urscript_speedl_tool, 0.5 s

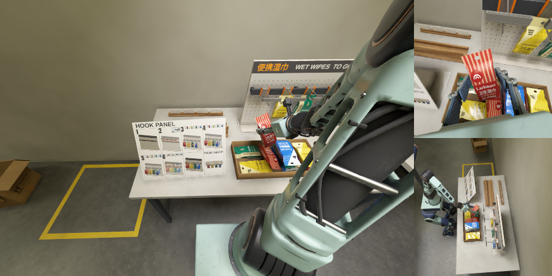R 282 492 498, -12 74 66, 90 -20 38, 68. Base. Camera 715, 0 75 66, 100 0 0

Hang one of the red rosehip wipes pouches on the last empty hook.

speedl(in_tool([0.060, 0.060, 0.029, -0.26, 0.33, 0.72]), a=5)
rq_move(133)
set_base([0.000, 0.000, 0.000])
